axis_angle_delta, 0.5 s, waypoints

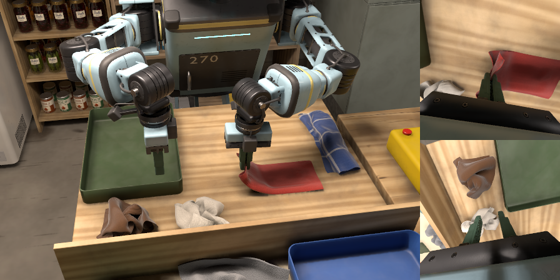R 626 -219 165, 0 -1 -100, -100 0 0, 36. L 548 0 63, 0 -4 -100, 5 100 -4, 3. Base. Camera 1396 -199 832, -78 10 -62, 14 99 -1

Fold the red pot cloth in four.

right position: 0.0 0.0 0.0
left position: 0.1 5.1 4.2; rotation: -1.00 0.09 0.00 11.7; gripper: 0.0
base: 0.0 0.0 0.0
